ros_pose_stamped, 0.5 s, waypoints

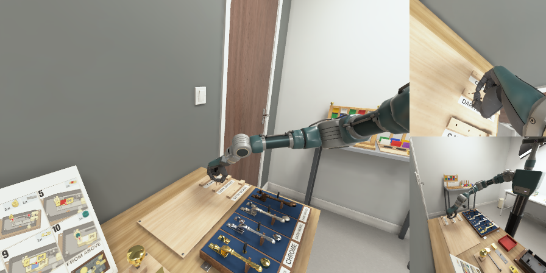R 599 -356 41, 0 -5 -100, 99 -15 1, 0, tips 18 36 106, 19 51 108, 7 44 69, -10 41 61, -22 40 55. Base. Camera 302 313 484, 45 -84 -30, -88 -48 1
pose: {position: {x: 0.5992, y: -0.3557, z: 0.0413}, orientation: {x: 0.760, y: 0.650, z: -0.018, w: 0.019}}
gripper: {position: 0.0000}
thumb: {thumb_x: 0.0178, thumb_y: 0.0361, thumb_z: 0.1062}
index: {index_x: 0.0191, index_y: 0.0514, index_z: 0.1080}
middle: {middle_x: 0.0067, middle_y: 0.0440, middle_z: 0.0686}
ring: {ring_x: -0.0103, ring_y: 0.0410, ring_z: 0.0608}
little: {little_x: -0.0218, little_y: 0.0403, little_z: 0.0553}
base: {forward: 0.0000, left: 0.0000, turn_left: 0.000}

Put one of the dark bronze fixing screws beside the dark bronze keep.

pose: {position: {x: 0.5186, y: -0.3683, z: 0.0790}, orientation: {x: 0.828, y: 0.560, z: -0.022, w: 0.015}}
thumb: {thumb_x: 0.0174, thumb_y: 0.0392, thumb_z: 0.1049}
index: {index_x: 0.0191, index_y: 0.0492, index_z: 0.1067}
middle: {middle_x: 0.0066, middle_y: 0.0440, middle_z: 0.0689}
ring: {ring_x: -0.0100, ring_y: 0.0408, ring_z: 0.0609}
little: {little_x: -0.0215, little_y: 0.0402, little_z: 0.0553}
